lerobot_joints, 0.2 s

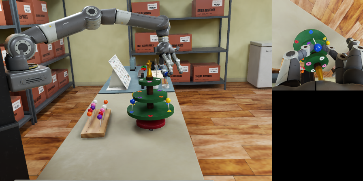R joints 7 68 -43 45 -3 92 50, 718 -345 283, -13 -23 -96, -32 -91 26, 23, tips 0 -24 176, 30 100 174, 0 23 178, -30 100 174. Torso joints 858. Base. Camera -308 -1205 580, 65 71 -28, 73 -68 -4
{"j1.pos": 6.9, "j2.pos": 68.0, "j3.pos": -43.0, "j4.pos": 44.5, "j5.pos": -2.6, "j6.pos": 91.6, "j7.pos": 49.8, "grip.pos": 15, "thumb_x.pos": 0.0, "thumb_y.pos": -24.2, "thumb_z.pos": 175.9, "index_x.pos": 30.3, "index_y.pos": 99.6, "index_z.pos": 173.9, "middle_x.pos": 0.0, "middle_y.pos": 22.5, "middle_z.pos": 177.9, "ring_x.pos": -30.3, "ring_y.pos": 100.2, "ring_z.pos": 173.6, "t1.pos": 858.4, "forward.pos": 0.0, "left.pos": 0.0, "turn_left.pos": 0.0}

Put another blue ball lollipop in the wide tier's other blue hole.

{"j1.pos": 6.6, "j2.pos": 69.1, "j3.pos": -40.6, "j4.pos": 48.8, "j5.pos": 0.4, "j6.pos": 82.0, "j7.pos": 47.9, "grip.pos": 6, "thumb_x.pos": 0.0, "thumb_y.pos": -19.5, "thumb_z.pos": 174.8, "index_x.pos": 30.3, "index_y.pos": 99.7, "index_z.pos": 173.8, "middle_x.pos": 0.0, "middle_y.pos": 15.9, "middle_z.pos": 175.4, "ring_x.pos": -30.3, "ring_y.pos": 101.0, "ring_z.pos": 173.0, "t1.pos": 858.6, "forward.pos": -0.1, "left.pos": 0.0, "turn_left.pos": 0.0}
